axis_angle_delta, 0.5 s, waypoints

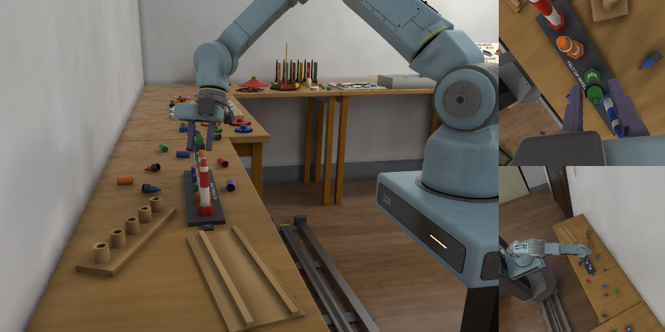R 536 -209 120, 16 39 -91, 93 -36 1, 31. Base. Camera 589 703 361, -15 -94 -30, -99 16 0

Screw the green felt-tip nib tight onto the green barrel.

position: 0.0 -0.4 0.1; rotation: -0.68 0.11 0.73 35.2
base: 0.0 0.0 0.0
